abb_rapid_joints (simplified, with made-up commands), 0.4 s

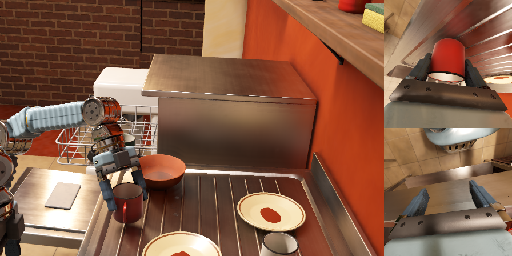R joints -16 -3 26 84 -15 111 37, 313 -139 942, 0 0 -100, 0 100 0, 94. L joints -10 10 17 70 -5 78 -30, 516 97 951, 34 -44 -83, 79 61 0, 73. Torso joints 248. Camera 646 -794 1529, 1 92 -39, 100 1 5
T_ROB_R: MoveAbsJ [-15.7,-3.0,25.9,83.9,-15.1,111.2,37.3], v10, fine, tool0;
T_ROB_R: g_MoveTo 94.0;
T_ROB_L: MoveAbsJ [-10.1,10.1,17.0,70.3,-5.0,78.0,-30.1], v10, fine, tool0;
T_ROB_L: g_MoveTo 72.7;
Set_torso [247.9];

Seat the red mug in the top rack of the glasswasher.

T_ROB_L: MoveAbsJ [-10.4,-1.1,14.6,73.9,-10.6,78.8,-14.7], v300, fine, tool0;
T_ROB_L: g_MoveTo 63.0;
